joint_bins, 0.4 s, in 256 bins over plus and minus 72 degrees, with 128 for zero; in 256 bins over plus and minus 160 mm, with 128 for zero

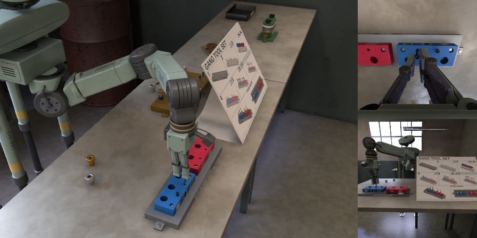R joints -29 111 83 79 70 100 -53, 774 -127 101, 0 0 -100, 0 -100 0, 9. Torso joints 570. Base. Camera 1067 -794 767, -34 75 -56, 91 41 -1

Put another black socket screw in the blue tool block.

128 127 129 129 129 127 128 0 128 128 128 128
